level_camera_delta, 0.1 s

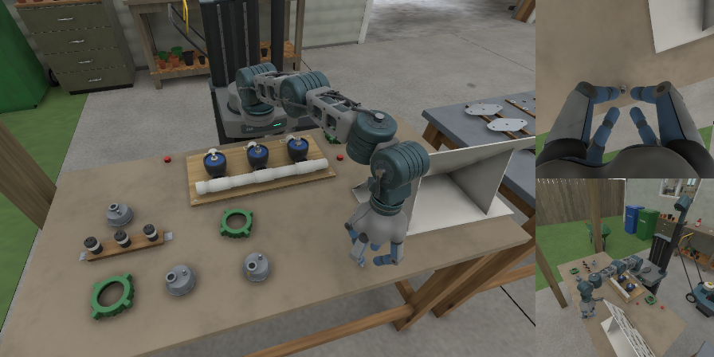R 231 580 322, 4 100 -7, 63 -8 -77, 33, tips 0 -26 158, 26 0 157, 0 26 158, -26 0 157. Base. Camera 647, -1 72 70, 100 1 0

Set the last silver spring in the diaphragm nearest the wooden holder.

R500518500500500500493t500504498i495500498m500494498r505500498 B500500500
